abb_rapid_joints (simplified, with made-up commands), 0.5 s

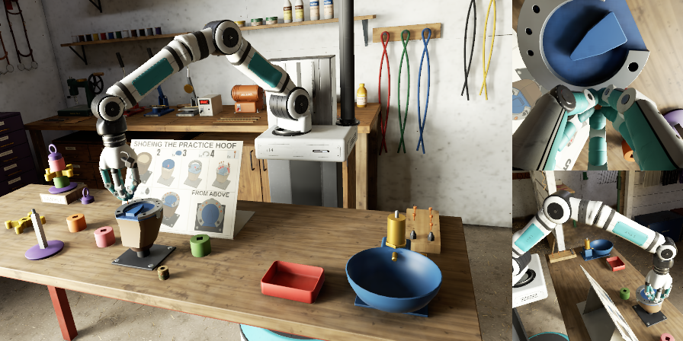R joints 32 40 76 0 64 55, 602 -336 176, 0 0 -100, 5 -100 0, 4, tips 0 -10 147, 9 -3 147, 6 8 147, -6 8 147, -10 -3 147. Torso joints 681. Base. Camera 1463 436 596, -87 -37 -33, -36 93 -9
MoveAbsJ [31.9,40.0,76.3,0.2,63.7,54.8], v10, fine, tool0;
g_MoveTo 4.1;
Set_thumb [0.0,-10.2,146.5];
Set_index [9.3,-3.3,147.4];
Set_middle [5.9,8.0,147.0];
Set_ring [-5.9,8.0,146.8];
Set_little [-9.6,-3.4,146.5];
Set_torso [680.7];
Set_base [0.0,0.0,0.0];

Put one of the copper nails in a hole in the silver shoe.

MoveAbsJ [32.0,40.7,76.6,0.2,62.6,54.8], v20, fine, tool0;
g_MoveTo 0.0;
Set_thumb [0.0,-3.2,142.7];
Set_index [-3.0,1.7,139.3];
Set_middle [-1.2,-1.0,140.7];
Set_ring [1.4,-2.0,139.9];
Set_little [2.3,-0.2,139.5];
Set_base [-0.1,0.2,0.0];
